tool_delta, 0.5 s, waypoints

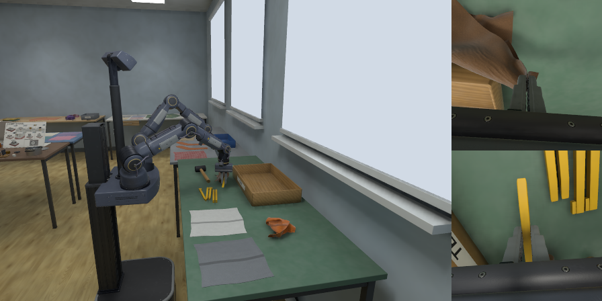R -12 640 1674, 0 100 0, -100 0 9, 11. L -52 545 1968, 39 92 7, -20 1 98, 2. Base. Camera 688, 0 25 97, 100 0 0

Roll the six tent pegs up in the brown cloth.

R514500497500500500489 L500500499500499500498 B500500499
